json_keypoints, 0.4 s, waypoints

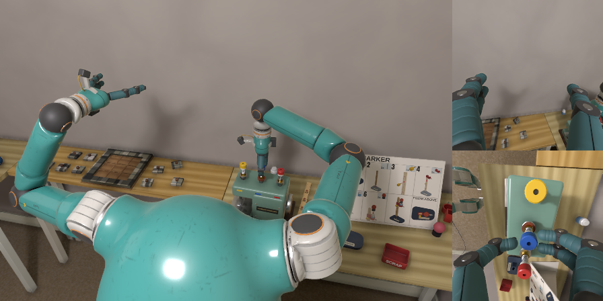R 535 -65 219, 0 -1 -100, 99 10 -1, 28, tips 0 -23 130, 12 22 130, -12 22 131. L 417 341 566, 98 -17 -7, -17 -99 -2, 126, tips 0 75 145, 12 -74 147, -12 -74 147. Base. Camera -401 -199 985, 78 22 -59, 24 -97 -4
{"right": {"points": [535.4, -63.2, 339.4, 511.0, -67.1, 219.6, 558.7, -62.2, 219.3], "thumb": [0.0, -23.0, 129.7], "index": [11.5, 22.2, 130.3], "middle": [-11.5, 21.9, 130.7]}, "left": {"points": [298.5, 361.6, 574.7, 404.1, 269.4, 565.0, 428.9, 413.3, 567.4], "thumb": [0.0, 75.2, 145.4], "index": [11.5, -74.1, 146.5], "middle": [-11.5, -74.1, 146.5]}, "base": [0.0, 0.0, 0.000]}

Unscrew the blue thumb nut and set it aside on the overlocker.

{"right": {"points": [536.1, -63.2, 340.4, 518.4, -47.0, 220.3, 552.6, -81.1, 220.4], "thumb": [0.0, -22.9, 129.7], "index": [11.5, 22.3, 130.2], "middle": [-11.5, 21.6, 130.6]}, "left": {"points": [297.9, 361.9, 575.2, 403.5, 269.7, 565.7, 428.3, 413.7, 568.0]}, "base": [0.0, -0.1, 0.000]}
